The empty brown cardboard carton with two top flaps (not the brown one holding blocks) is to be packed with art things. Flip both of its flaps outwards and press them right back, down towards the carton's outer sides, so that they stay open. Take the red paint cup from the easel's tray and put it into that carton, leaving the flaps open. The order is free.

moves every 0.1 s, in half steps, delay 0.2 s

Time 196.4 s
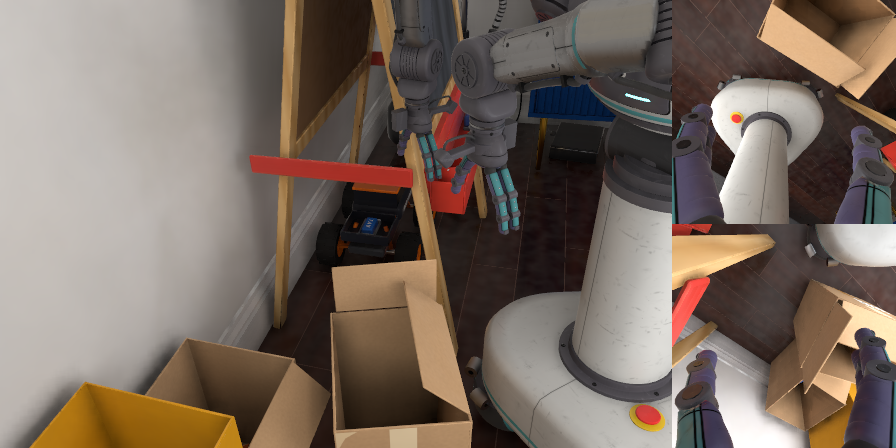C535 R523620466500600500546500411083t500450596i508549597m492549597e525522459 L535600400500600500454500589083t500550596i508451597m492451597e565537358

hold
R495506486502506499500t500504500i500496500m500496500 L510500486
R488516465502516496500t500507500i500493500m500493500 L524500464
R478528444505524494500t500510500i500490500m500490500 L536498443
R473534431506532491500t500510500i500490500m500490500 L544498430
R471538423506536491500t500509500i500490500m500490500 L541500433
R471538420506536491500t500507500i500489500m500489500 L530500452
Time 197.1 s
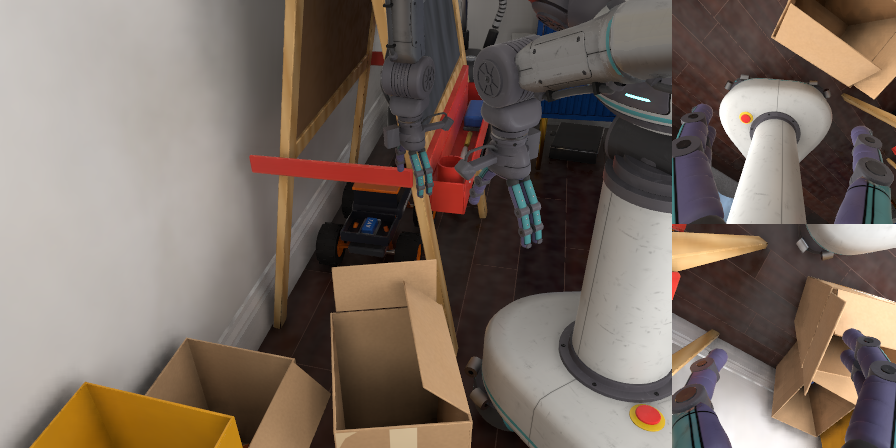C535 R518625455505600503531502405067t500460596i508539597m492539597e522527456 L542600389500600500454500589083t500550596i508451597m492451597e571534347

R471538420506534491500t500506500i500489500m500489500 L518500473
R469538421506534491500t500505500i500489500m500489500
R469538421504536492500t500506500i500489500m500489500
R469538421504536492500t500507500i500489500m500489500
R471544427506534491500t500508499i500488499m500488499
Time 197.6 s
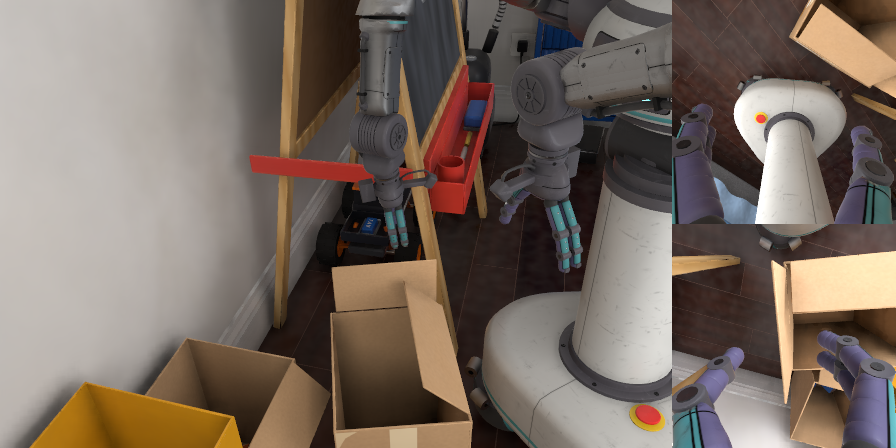C535 R511636433515599506498506400042t500470597i508523597m492523597e518542448 L547600382500600500454500589083t500550596i508451597m492451597e576534341

R473552433507534493500t500508499i500494499m500494499
R481554452505530494500t500509500i500495500m500495500
R490548475504524495500t500510500i500497500m500497500
R494532492500514497500t500503499i500497499m500497499
Rt500514495i500488496m500488496
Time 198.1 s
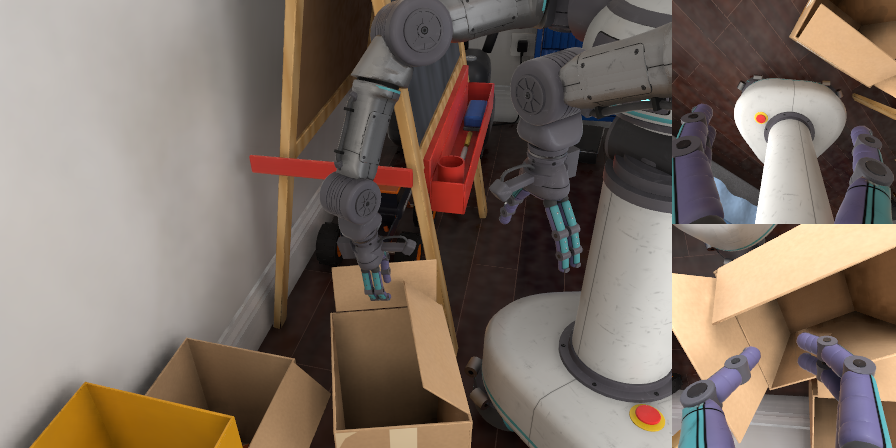C535 R505649419524597506470513405019t500482596i508513597m492513597e519563440 L546600382500600500454500589083t500550596i508451597m492451597e576534341

R500502500t500502500i500499500m500499500
Rt500502500i500499500m500499500
Rt500497502i500505502m500505502
R501514502t500500501
R505540504t500500501
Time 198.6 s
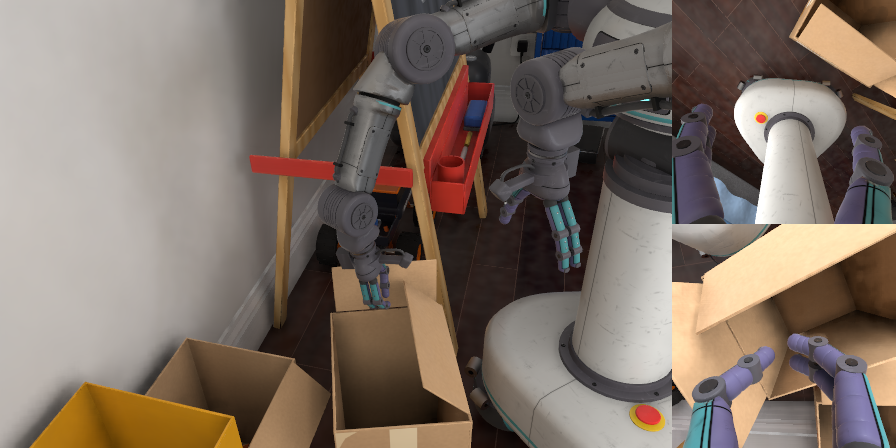C535 R505651418524597505468513406010t500488595i508509596m492509596e519565440 L546600382500600500454500589083t500550596i508451597m492451597e576534341

R518556505
R531560505
R541536503501504502500
R550494502500508503500
R558466503498512504500
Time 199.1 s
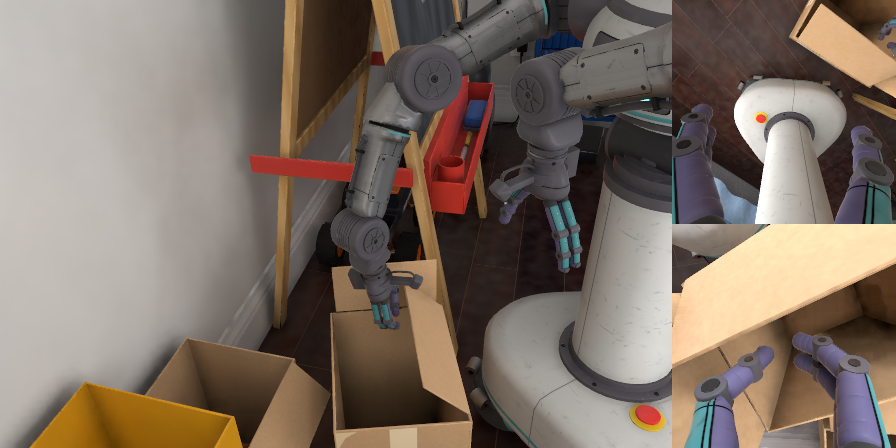C535 R511663419524597505467513406012t500488596i508511597m492511597e522574438 L546600382500600500454500589083t500550596i508451597m492451597e576534341

R566462503499516506500
R571470504499518506500
R574482504497518507500
R574496504497518507500
R572512506499520506500
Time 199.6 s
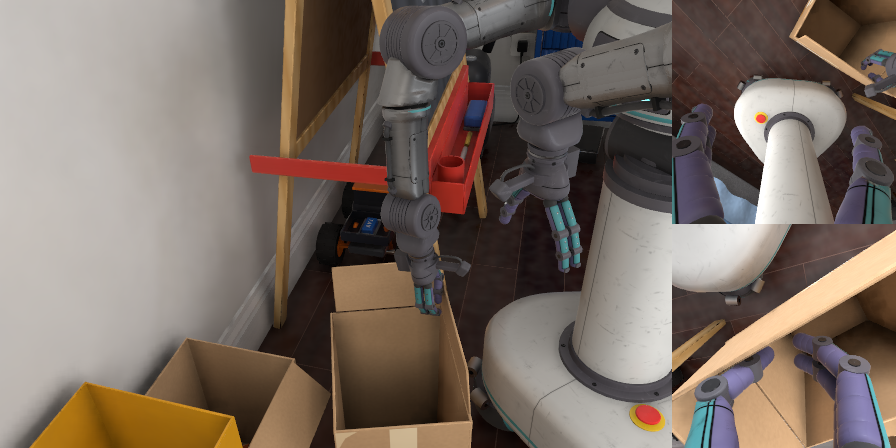C535 R529655420519598500454509412012t500488596i508511597m492511597e522559431 L546600382500600500454500589083t500550596i508451597m492451597e576534341

R567528505499522506500
R560542502497520507500
R553552502497520507500
R544560503497520507500
R527564501497520507500
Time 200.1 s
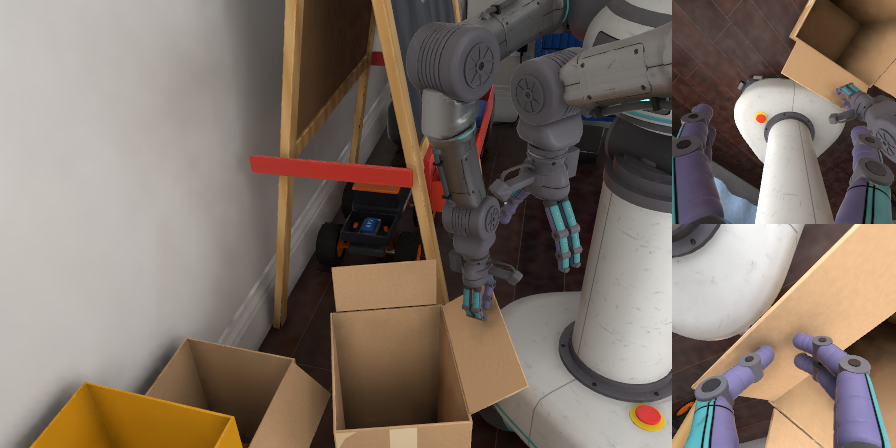C535 R546664421513599495437504422012t500488596i508511597m492511597e531567421 L547600382500600500454500589083t500550596i508451597m492451597e576534341

R510566500499520508500
R496560501497518507500
R488546501497516507500
R483534500499512506500
R482528498498510504500
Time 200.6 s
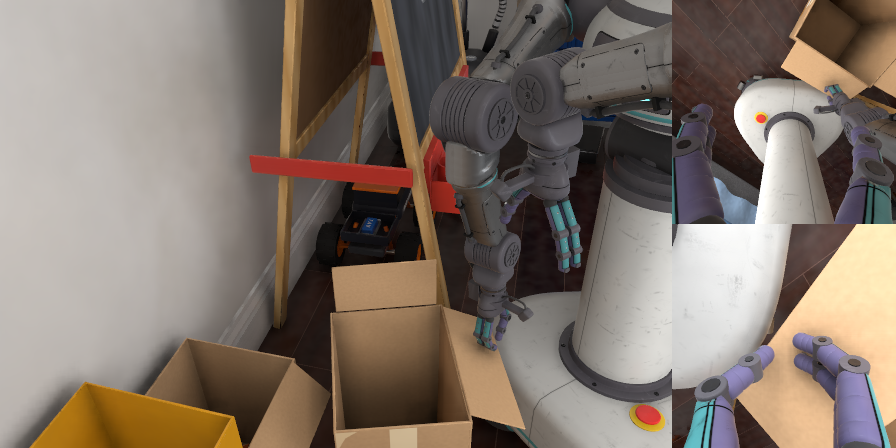C535 R548680421505599491424498435012t500488596i508511597m492511597e536582423 L546600382500600500454500589083t500550596i508451597m492451597e576534341

R486502500497512502500
R496466501496512501500
R498432501493516500500
R497408502490520500500
R479404505490522500500
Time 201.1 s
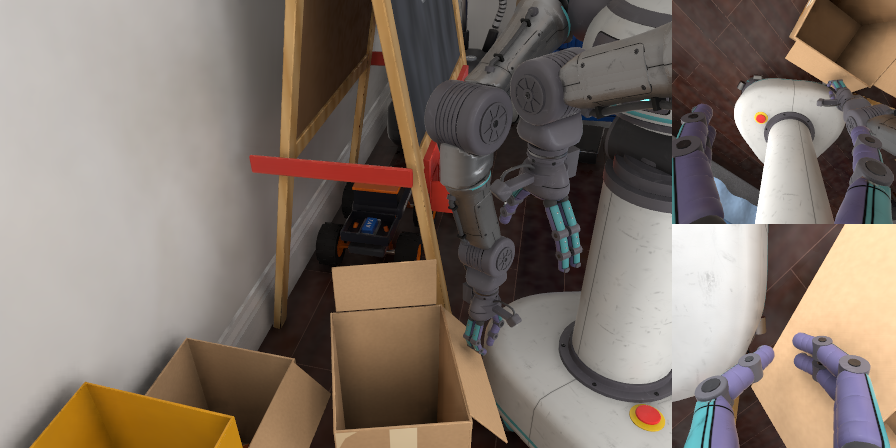C535 R545676421502599487417495444012t500488596i508511597m492511597e533579425 L547600382500600500454500589083t500550596i508451597m492451597e576534341

R455412509490522500500
R428436516490522500500
R407464521490524500500
R404484530490522500500
R414492541490518500500
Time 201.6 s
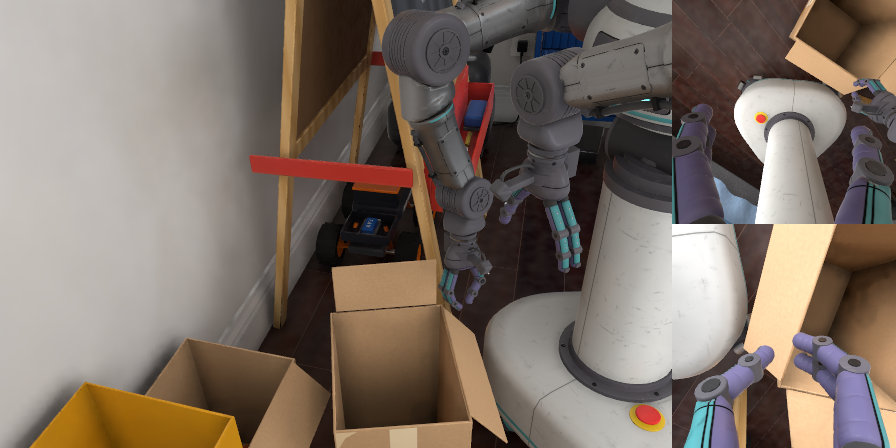C535 R530656424498598478407490464012t500488596i508511597m492511597e520560437 L546600382500600500454500589083t500550596i508451597m492451597e576534341

R439494555494512499500
R469498571
R488506577503500500500
R497514576507500500500
R498528567507500500500
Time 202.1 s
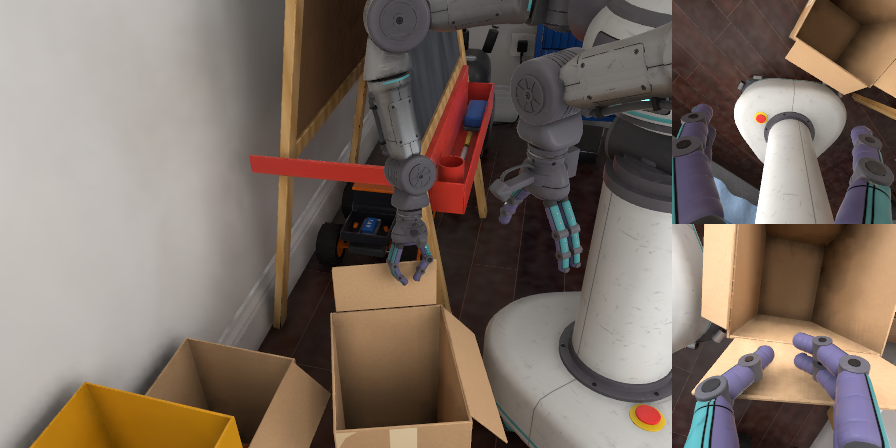C535 R516656440497597474404489473012t500488596i508511597m492511597e515559460 L547600382500600500454500589083t500550596i508451597m492451597e576534341

R498542560507500500500
R499556547507500500500
R499566533507500500500
R499568520506500498500
R500568510506500498500
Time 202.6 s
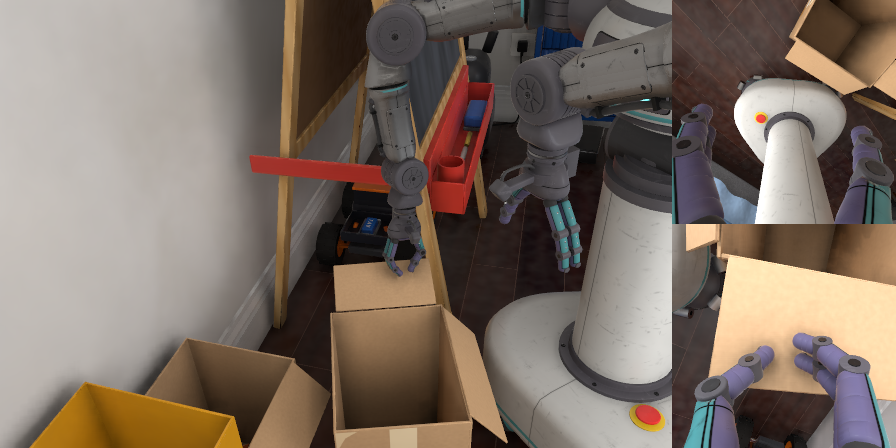C535 R516668455497598481404492472012t500488596i508511597m492511597e517571469 L546600382500600500454500589083t500550596i508451597m492451597e576534341

R500558497507502500500
R501546487
R501534480504500499500
R502526479504500499500
R501518484
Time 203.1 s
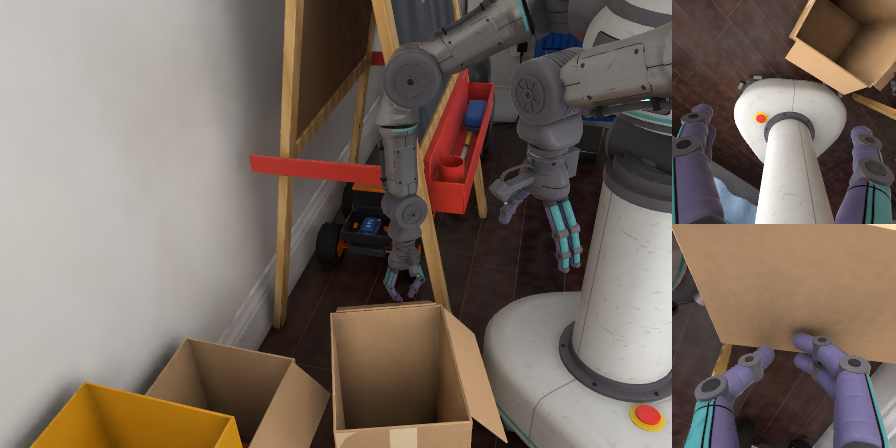C535 R516683454498599486404494473012t500488596i508511597m492511597e522585465 L547600382500600500454500589083t500550596i508451597m492451597e576534341

R500508493
hold
hold
R500498500i500501500 L500498500
R500488500e499490498 L500488500e500490500
R500474500e499474498 L500474500e500474500
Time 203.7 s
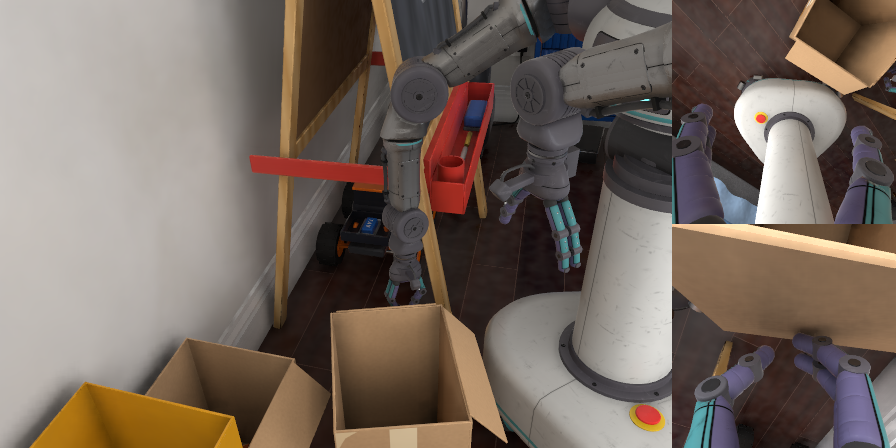C535 R516685452498599487404495473012t500488596i508511597m492511597e523587463 L547600382500600500454500589083t500550596i508451597m492451597e576534341

R500460500e499460498 L500460500e502462499
R500448500e493448497 L500450500e503454498
R500450500e495448496 L502450499e502454499
R500456500i500499500e499456498 L502454499e502456499
R502458499e500458500 L500458500e500458500
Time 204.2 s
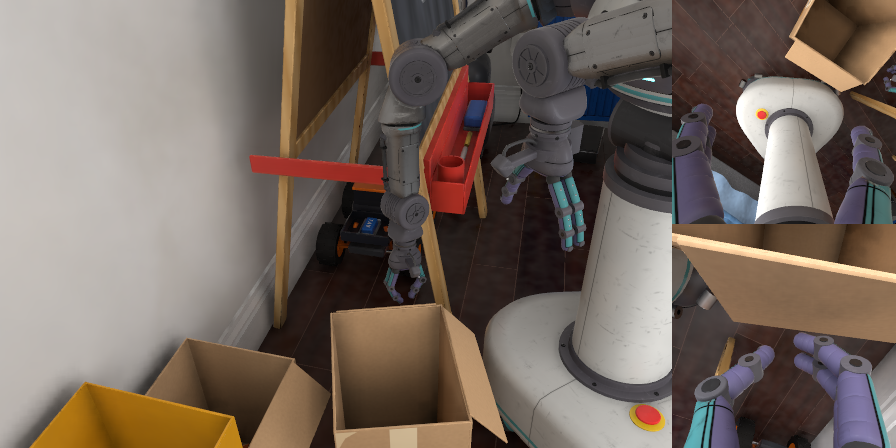C535 R516674452498599487404494473012t500488596i508512597m492511597e522576462 L547589382500600500454500589083t500550596i508451597m492451597e577524341

R502458499e500458500 L500458500e498460501
R500458500e501460502 L500460500e498460501
R500464500e504466502 L500464500e498460501
R500476500e510478503 L500476500e496470501
hold
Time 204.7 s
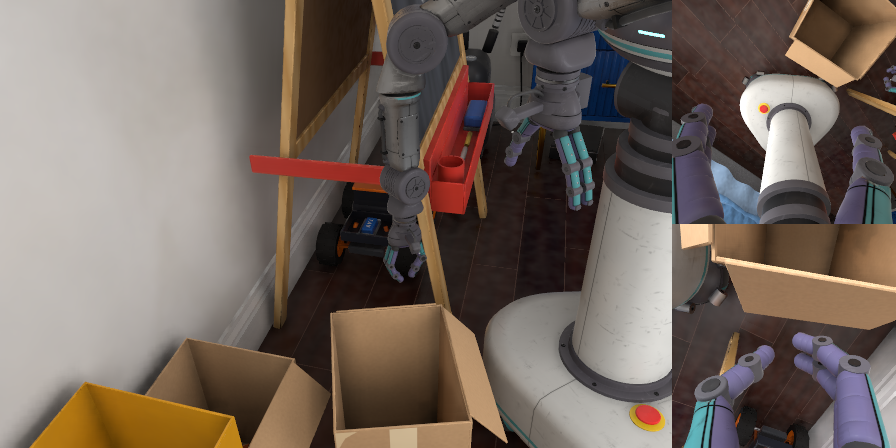C535 R516664451498599487404494473012t500488596i508511597m492511597e522565462 L546579382500600500454500589083t500550596i508451597m492451597e577513341

hold
hold
hold
hold
R506474508503490500500t500497500i500503500m500503500
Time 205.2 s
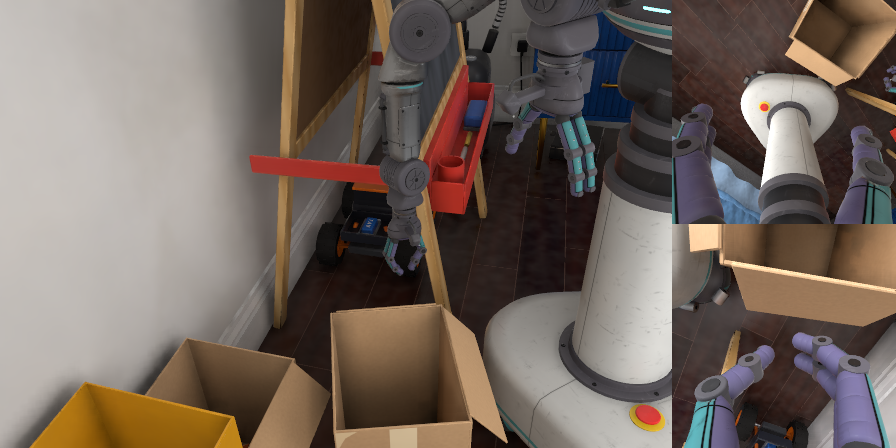C535 R516662451498599487404494473012t500488596i508511597m492511597e523565463 L546577382500600500454500589083t500550596i508451597m492451597e576511341

R513446518505482504500t500494500i500506500m500506500
R521422530508474504500t500491500i500510500m500509500e464418474
R525408539511468505500t500489500i500511500m500511500e469410473
R532404546512466506500t500489500i500512500m500512500
R541410552512466506500t500488500i500512500m500512500
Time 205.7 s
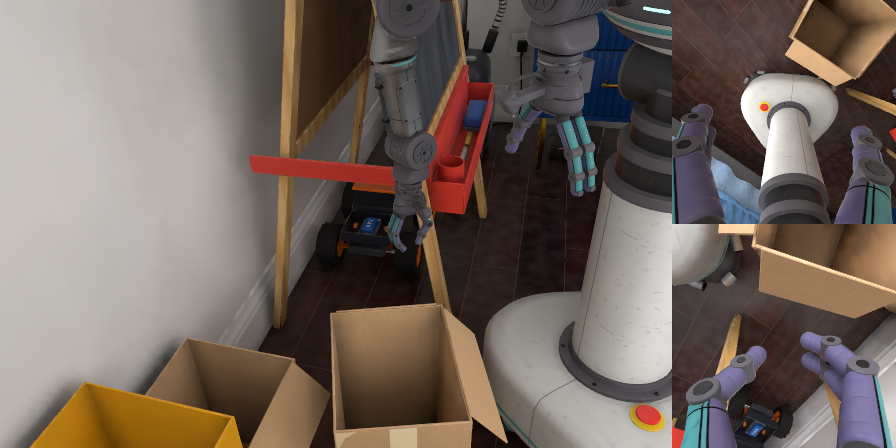C535 R520647457497600492411494455029t500480596i508519597m492519597e517549457 L546577382500600500454500589083t500550596i508451597m492451597e576511341

R555426557511466505500t500488500i500512500m500512500
R566444563511466505500t500488500i500512500m500512500
R569464574509466506500t500488500i500512500m500512500
R567478582509466506500
R557482592511468505500m500505499
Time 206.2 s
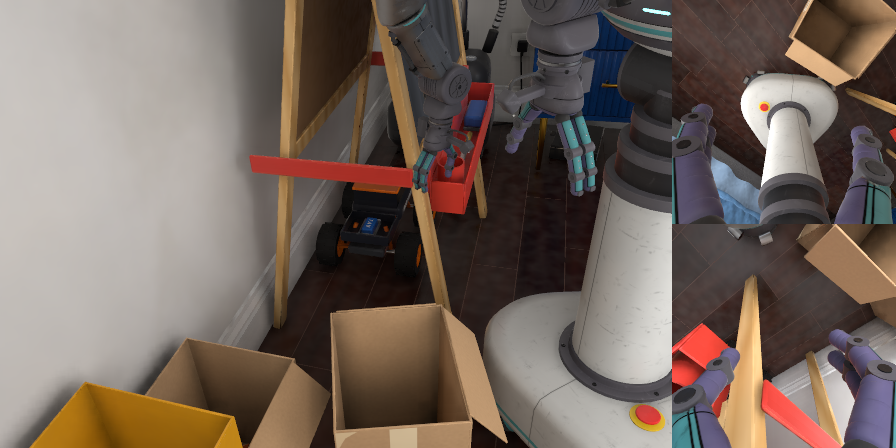C535 R534629474492600500430494428064t500462596i508537597m492537597e515540453 L546577382500600500454500589083t500550596i508451597m492451597e576511341

R546482597512466506500
R536484597510468508500
R529486590509470506500
R519488569507478503500
R512492545506486501500
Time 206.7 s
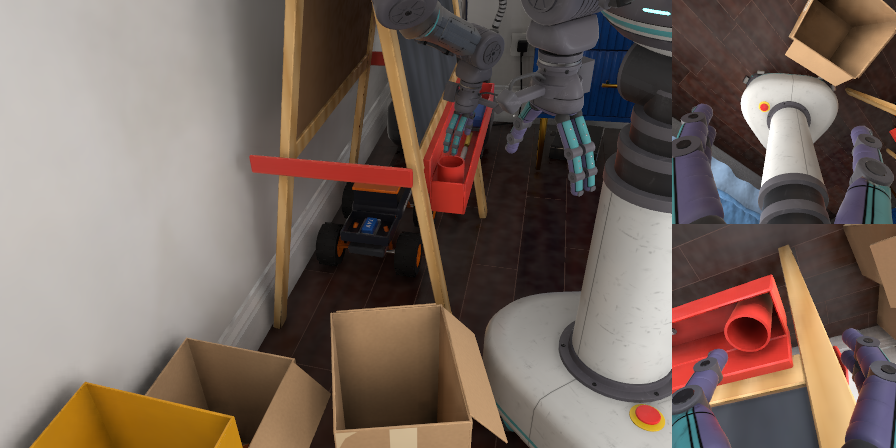C535 R546625499485599506455498411073t500457596i508541597m492542597e518553465 L546577382500600500454500589083t500550596i508451597m492451597e576511341

R506496523
R502498506501498502500
hold
R502500499500500500500
R500504500
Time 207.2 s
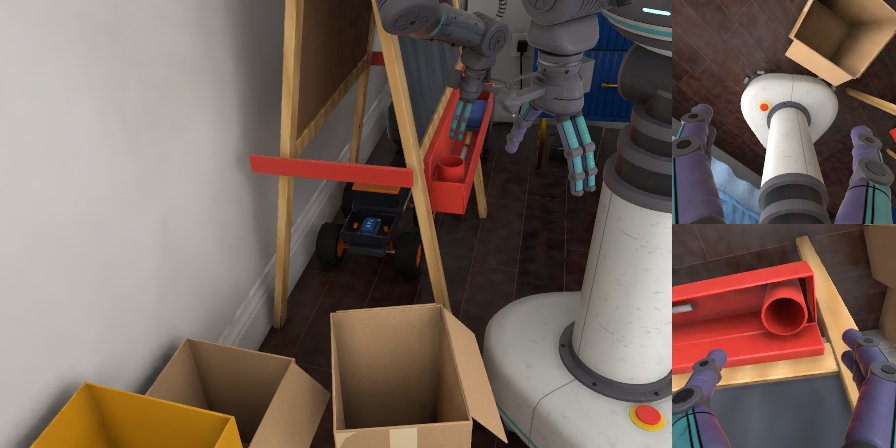C535 R547623505484598507461500408074t500457596i508541597m492542597e519555469 L546577382500600500454500589083t500550596i508451597m492451597e576511341

R494522502
R491542504
R487556506
R487562506
R489560505
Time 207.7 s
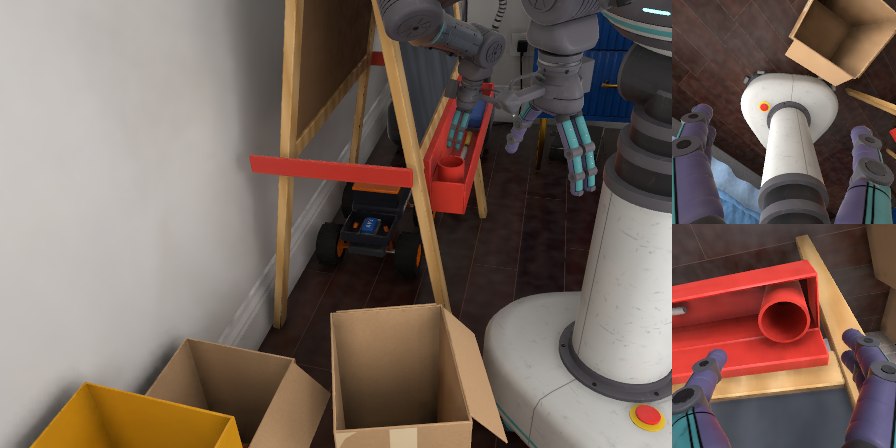C535 R546632506484598507461500408074t500457596i508542597m492542596e521559469 L546577382500600500454500589083t500550596i508451597m492451597e576511341

R491552504
R492540503
R495530503
R498516501
hold
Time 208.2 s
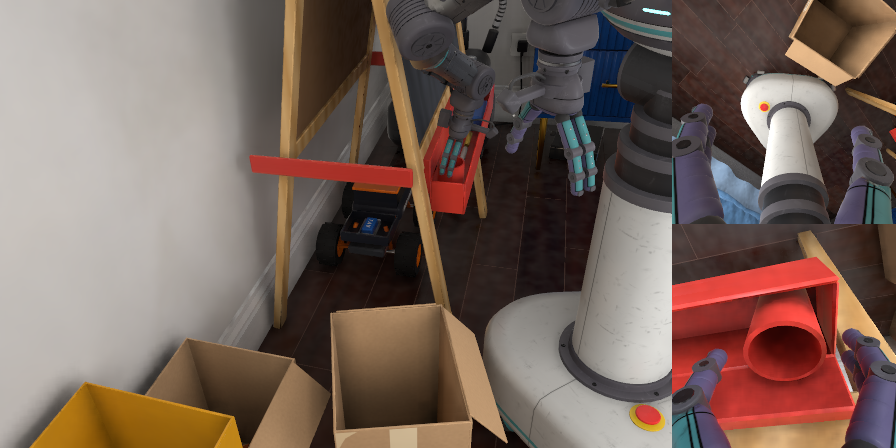C535 R543645507484598507461500408074t500457596i508542597m492542596e525566471 L546577382500600500454500589083t500550596i508451597m492451597e576511341

hold
R500500500
Rt500502500i500499500m500497501
Rt500506500i500496500m500494501
Rt500509500i500493500m500491500
Rt500511500i500490500m500489500
Ri500489500m500489500
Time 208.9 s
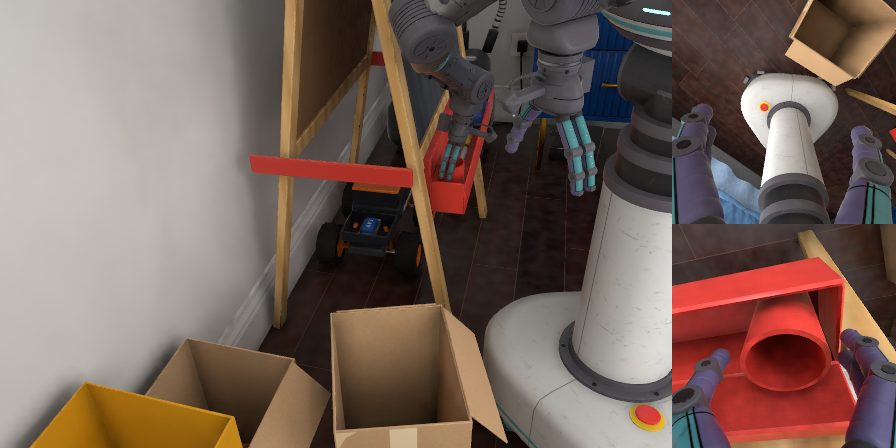C535 R543645507484598507461500408064t500462596i508538597m492537597e525566471 L546577382500600500454500589083t500550596i508451597m492451597e576511341

Rt500506500i500489500m500494500
Rt500504500i500496500m500496500
Rt500496500i500501500m500499500
Rt500501500i500496499m500495499
Rt500509500i500490499m500490499
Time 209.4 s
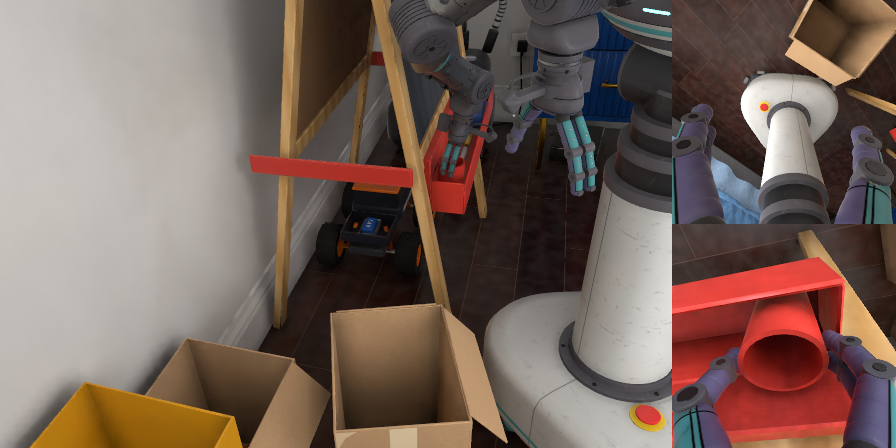C535 R543645507484598507461500408049t500469596i508529597m492528597e525566471 L546577382500600500454500589083t500550596i508451597m492451597e576511341

R500496500t500518497i500484497m500484497
R500474500
R500448500t500519496i500485497m500485497
R500430500m500484497
R499422498t500518497
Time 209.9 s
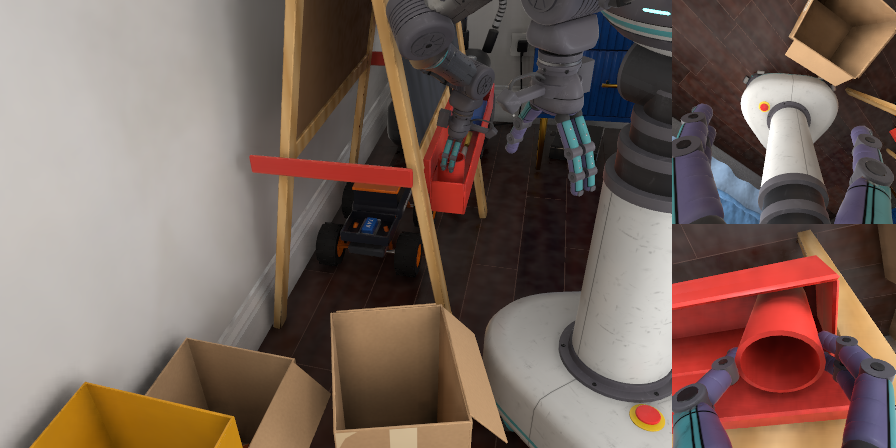C535 R543640507484598507461500408044t500470596i508525597m492525597e523563470 L546577382500600500454500589083t500550596i508451597m492451597e576511341

R497420485500504500500
R493426469500510500500
R484462438500512500500
R477500411500514500500
R472520400500514500500
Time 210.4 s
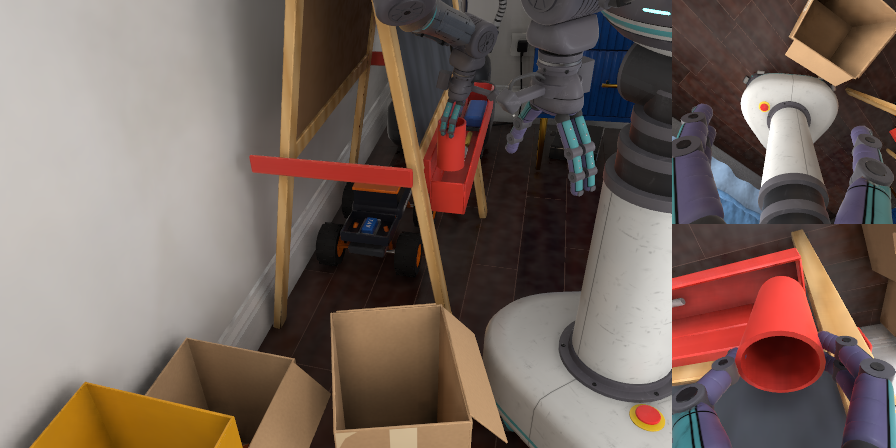C535 R541622500484598508456500410044t500470596i508525597m492525597e516549463 L546577382500600500454500589083t500550596i508451597m492451597e576511341

R471526399500514500500
R468528398500516500500
R463530399498516501500
R461530398498514501500
R459528399500514500500
